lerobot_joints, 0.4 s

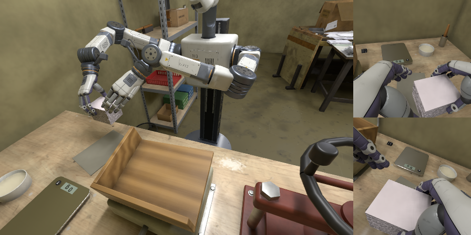R joints -43 125 42 92 117 -42 29, 620 -294 158, -2 34 -94, 100 3 -1, 72, tips 15 4 124, 21 91 126, 4 91 125, -13 92 122, -28 88 109. L joints 92 3 -72 80 57 -66 95, 606 -203 209, 1 -66 -75, -100 -3 1, 96, tips 15 12 123, 21 -106 124, 4 -106 125, -13 -107 122, -28 -104 102. Torso joints 595. Base. Camera 983 277 519, -69 -39 -61, -43 90 -8
{"right_j1.pos": -42.9, "right_j2.pos": 125.2, "right_j3.pos": 42.0, "right_j4.pos": 92.1, "right_j5.pos": 116.6, "right_j6.pos": -42.0, "right_j7.pos": 28.9, "right_grip.pos": 75, "right_thumb_x.pos": 15.2, "right_thumb_y.pos": 4.0, "right_thumb_z.pos": 124.3, "right_index_x.pos": 20.7, "right_index_y.pos": 91.0, "right_index_z.pos": 125.6, "right_middle_x.pos": 3.9, "right_middle_y.pos": 91.5, "right_middle_z.pos": 125.2, "right_ring_x.pos": -12.7, "right_ring_y.pos": 91.6, "right_ring_z.pos": 121.7, "right_little_x.pos": -27.6, "right_little_y.pos": 88.0, "right_little_z.pos": 108.8, "left_j1.pos": 92.4, "left_j2.pos": 3.0, "left_j3.pos": -71.7, "left_j4.pos": 79.7, "left_j5.pos": 57.2, "left_j6.pos": -66.2, "left_j7.pos": 95.1, "left_grip.pos": 100, "left_thumb_x.pos": 15.1, "left_thumb_y.pos": 12.0, "left_thumb_z.pos": 123.1, "left_index_x.pos": 21.1, "left_index_y.pos": -105.7, "left_index_z.pos": 124.2, "left_middle_x.pos": 4.0, "left_middle_y.pos": -106.2, "left_middle_z.pos": 125.3, "left_ring_x.pos": -12.5, "left_ring_y.pos": -106.9, "left_ring_z.pos": 121.6, "left_little_x.pos": -28.1, "left_little_y.pos": -104.4, "left_little_z.pos": 102.2, "t1.pos": 595.4, "forward.pos": 0.0, "left.pos": 0.0, "turn_left.pos": 0.0}

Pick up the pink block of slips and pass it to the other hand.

{"right_j1.pos": -49.8, "right_j2.pos": 129.9, "right_j3.pos": 45.7, "right_j4.pos": 84.1, "right_j5.pos": 120.8, "right_j6.pos": -40.9, "right_j7.pos": 23.4, "right_grip.pos": 60, "right_thumb_x.pos": 17.4, "right_thumb_y.pos": 38.0, "right_thumb_z.pos": 120.2, "right_index_x.pos": 20.1, "right_index_y.pos": 72.6, "right_index_z.pos": 125.3, "right_middle_x.pos": 4.0, "right_middle_y.pos": 82.3, "right_middle_z.pos": 124.3, "right_ring_x.pos": -12.5, "right_ring_y.pos": 85.7, "right_ring_z.pos": 122.2, "right_little_x.pos": -27.6, "right_little_y.pos": 88.1, "right_little_z.pos": 108.8, "left_j1.pos": 89.5, "left_j2.pos": -1.1, "left_j3.pos": -74.3, "left_j4.pos": 69.4, "left_j5.pos": 54.6, "left_j6.pos": -59.1, "left_j7.pos": 93.5, "left_grip.pos": 100, "left_thumb_x.pos": 15.1, "left_thumb_y.pos": 12.0, "left_thumb_z.pos": 123.1, "left_index_x.pos": 21.1, "left_index_y.pos": -105.7, "left_index_z.pos": 124.2, "left_middle_x.pos": 4.0, "left_middle_y.pos": -106.2, "left_middle_z.pos": 125.3, "left_ring_x.pos": -12.5, "left_ring_y.pos": -106.9, "left_ring_z.pos": 121.6, "left_little_x.pos": -28.1, "left_little_y.pos": -104.4, "left_little_z.pos": 102.2, "t1.pos": 596.3, "forward.pos": 0.0, "left.pos": 0.0, "turn_left.pos": 0.0}
